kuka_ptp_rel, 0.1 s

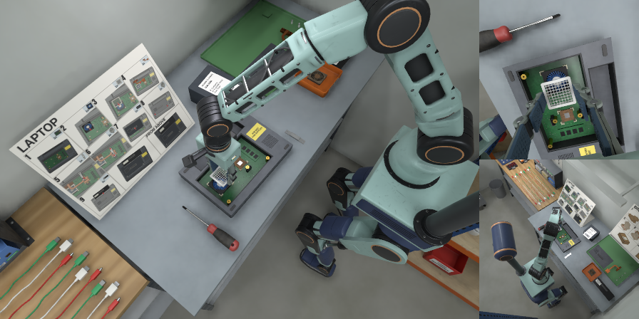R joints -21 36 23 97 -18 51 -36, 438 313 74, 0 -1 -100, 100 -4 0, 53. Torso joints 356. Base. Camera 179 574 884, 27 -36 -89, -79 -61 0

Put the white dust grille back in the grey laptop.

PTP_REL {A1 -0.43, A2 0.86, A3 -0.28, A4 0.02, A5 -0.39, A6 -0.84, A7 0.47}
GRIP(50.3)
